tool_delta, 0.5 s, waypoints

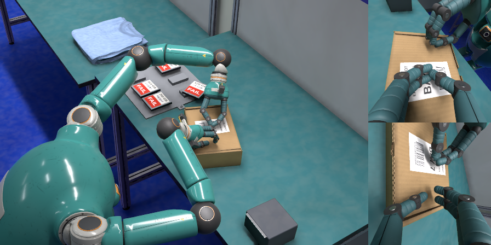R 107 1240 1263, 59 67 46, 71 -70 11, 12, tips 0 -12 143, 12 17 147, -12 17 147. L 123 1238 1353, -13 71 -69, -99 -16 2, 0, tips 0 6 143, 12 -2 146, -12 -3 144. Base. Camera 1327, 1 67 74, 100 -2 0

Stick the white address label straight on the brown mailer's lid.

R498498505500499500514t500486505i500500500m500500500 L498539513513498505500t500499500i500500500m500498502 B500500500
